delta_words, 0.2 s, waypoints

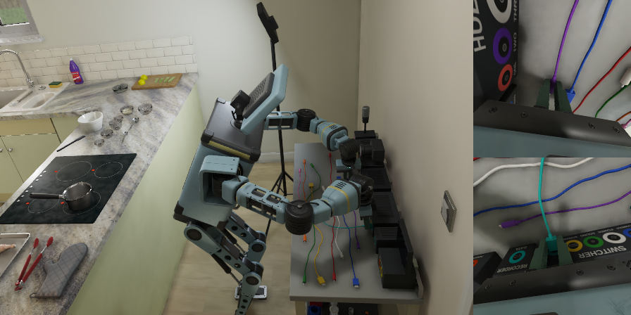R 383 1187 1265, 13 99 -2, 14 0 99, 19. L 388 1224 1628, 1 99 16, -100 0 10, 11. Base. Camera 1239, -7 53 84, 99 13 0

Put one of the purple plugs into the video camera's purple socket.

R right 2 ccw 1 close 19 L right 1 down 1 close 11
